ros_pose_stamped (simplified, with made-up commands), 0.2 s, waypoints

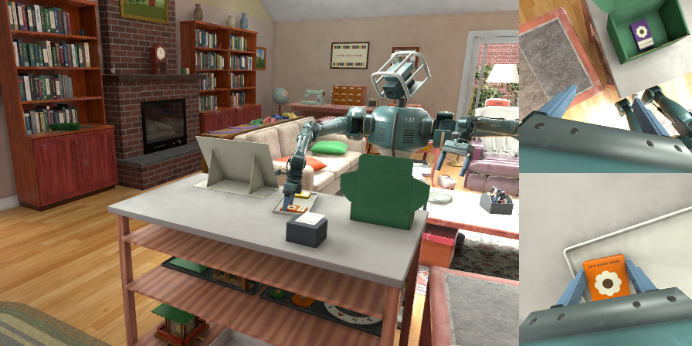R 614 -360 20, 3 -18 -98, -100 -9 -1, 70. L 367 266 212, 30 -20 -93, -56 -83 -1, 100. Base. Camera 2139 258 608, -86 -43 -26, -45 89 2
right_pose: {position: {x: 0.6144, y: -0.3599, z: 0.0203}, orientation: {x: 0.734, y: -0.673, z: 0.072, w: 0.059}}
right_gripper: {position: 0.0697}
left_pose: {position: {x: 0.3666, y: 0.2662, z: 0.2123}, orientation: {x: 0.939, y: -0.291, z: 0.177, w: 0.052}}
left_gripper: {position: 0.1002}
base: {forward: 0.0000, left: 0.0000, turn_left: 0.000}

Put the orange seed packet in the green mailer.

right_pose: {position: {x: 0.6145, y: -0.3600, z: 0.0202}, orientation: {x: 0.734, y: -0.673, z: 0.072, w: 0.058}}
right_gripper: {position: 0.0673}
left_pose: {position: {x: 0.3668, y: 0.2663, z: 0.2121}, orientation: {x: 0.940, y: -0.287, z: 0.177, w: 0.054}}
base: {forward: -0.0001, left: 0.0000, turn_left: 0.000}
